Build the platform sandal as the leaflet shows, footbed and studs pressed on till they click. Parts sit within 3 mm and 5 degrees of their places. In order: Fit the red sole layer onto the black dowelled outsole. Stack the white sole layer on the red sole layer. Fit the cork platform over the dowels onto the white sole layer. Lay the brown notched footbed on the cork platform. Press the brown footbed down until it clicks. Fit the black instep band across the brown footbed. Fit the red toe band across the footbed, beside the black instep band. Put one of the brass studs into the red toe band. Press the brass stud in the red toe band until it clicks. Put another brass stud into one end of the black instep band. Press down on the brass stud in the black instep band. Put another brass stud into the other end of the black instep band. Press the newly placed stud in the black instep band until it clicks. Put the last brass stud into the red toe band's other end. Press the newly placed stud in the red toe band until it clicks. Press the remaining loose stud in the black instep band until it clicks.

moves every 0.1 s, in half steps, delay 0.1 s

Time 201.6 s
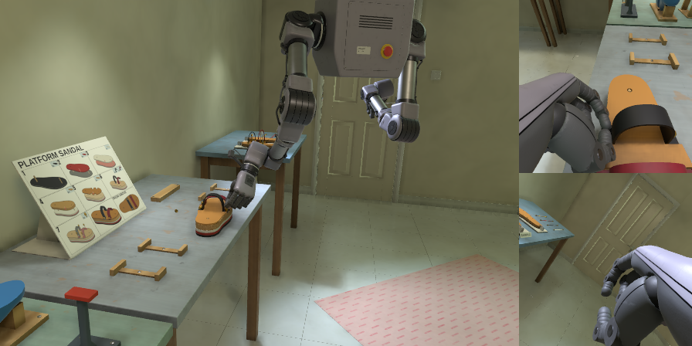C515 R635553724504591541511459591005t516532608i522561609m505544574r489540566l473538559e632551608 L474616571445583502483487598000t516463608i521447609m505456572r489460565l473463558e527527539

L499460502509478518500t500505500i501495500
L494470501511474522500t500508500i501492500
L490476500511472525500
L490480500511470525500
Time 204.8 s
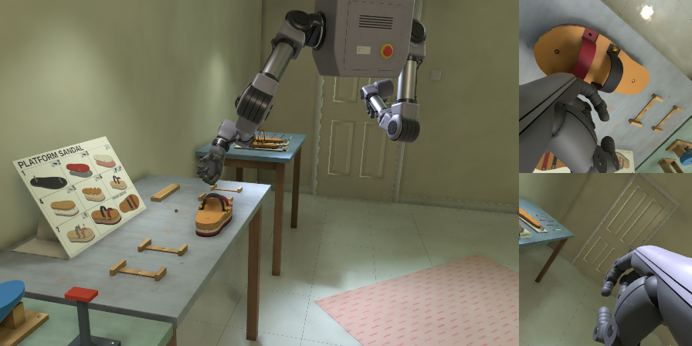C515 R635553724504591541511459591005t516532608i522561609m505544574r489540566l473538559e632551608 L452589577449507414493400496010t516471609i522436610m505456574r489460566l473463559e496529551

L481506513512476526500
L483508512512476526500
L481508513512474526500
L483508514512474526500
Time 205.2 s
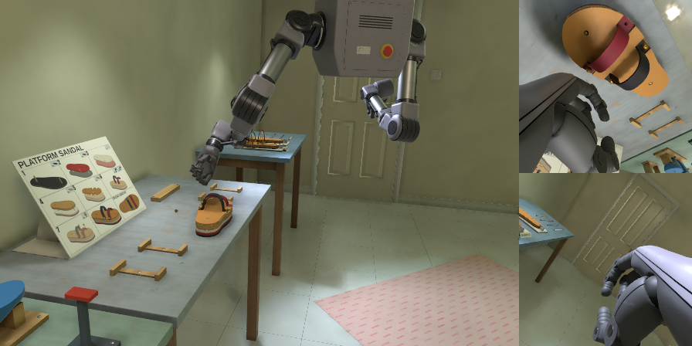C515 R635553724504591541511459591005t516532608i522561609m505544574r489540566l473538559e632551608 L449590580464507407513402487010t516471609i522436610m505456574r489460566l473463559e492530554

L483508514512474526500
L485510511512476526500
L483512512511476527500
L483512512511474527500
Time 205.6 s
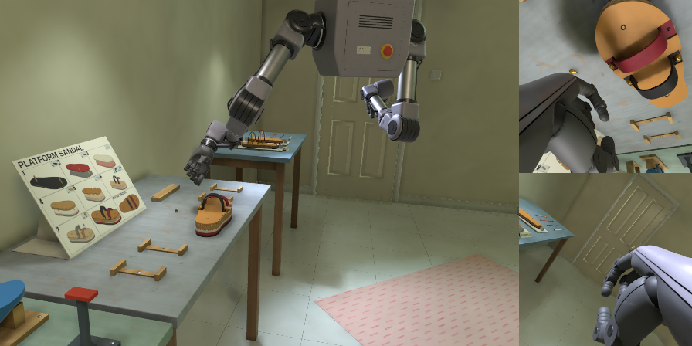C515 R635553724504591541511459591005t516532608i522561609m505544574r489540566l473538559e632551608 L446592582481511402534408483010t516471609i522436610m505456574r489460566l473463559e490531558

L484512513512476526500
L484512513514476527500
L485514511511476527500
L484514513511474527500
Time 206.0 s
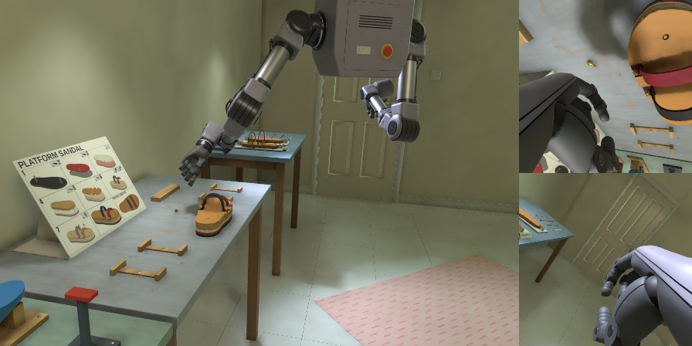C515 R635553724504591541511459591005t516532608i522561609m505544574r489540566l473538559e632551608 L443595585496517402555418483010t516471609i522436610m505456574r489460566l473463559e489533562

L484514513512476526500
L485514511512476526500
L485516511513476529500
L485516511511476527500
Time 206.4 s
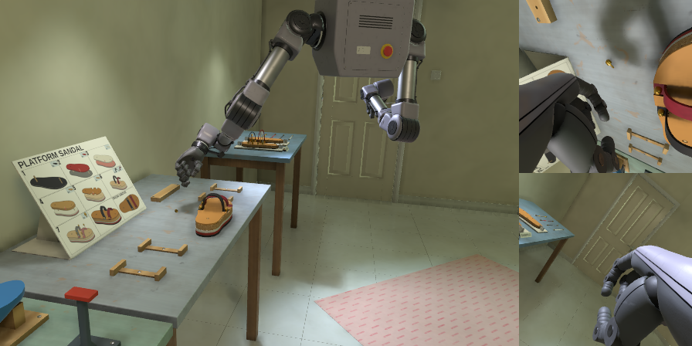C515 R635553724504591541511459591005t516532608i522561609m505544574r489540566l473538559e632551608 L440598587510527404572432489010t516471609i522436610m505456574r489460566l473463559e488535566

L487516510511476527500
L487516510511476527500
L487518510511476527500
L487518510511476527500
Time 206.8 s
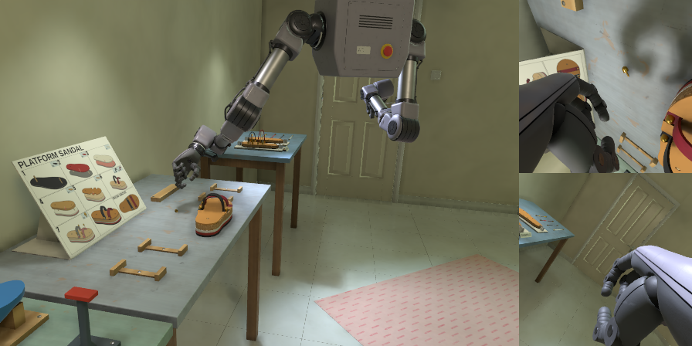C515 R635553724504591541511459591005t516532608i522561609m505544574r489540566l473538559e632551608 L438602590521538410586449498010t516471609i522436610m505456574r489460566l473463559e488537570

L487516510511476527500
L488518508511476527500
L487518510511476527500
L488518508513476529500
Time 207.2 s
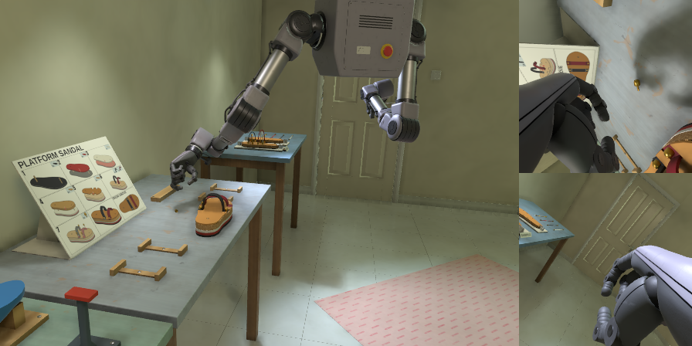C515 R635553724504591541511459591005t516532608i522561609m505544574r489540566l473538559e632551608 L435606592528550418593466511010t516471609i522436610m505456574r489460566l473463559e488539574

L486518507511476527500
L488520505511476527500
L488518508511478527500
L489518507510478529500
